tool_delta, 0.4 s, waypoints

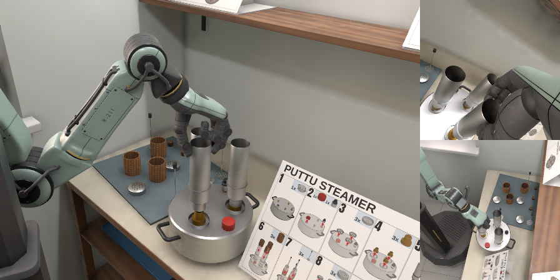R -8 425 720, 0 100 0, 90 -1 44, 41, tips 20 26 148, 31 86 150, 8 86 149, -13 52 68. Base. Camera 752, 2 49 87, 100 -3 0

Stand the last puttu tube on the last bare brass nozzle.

R500500518501500500486t502526494i499487497m500489496r500499500 B500500500
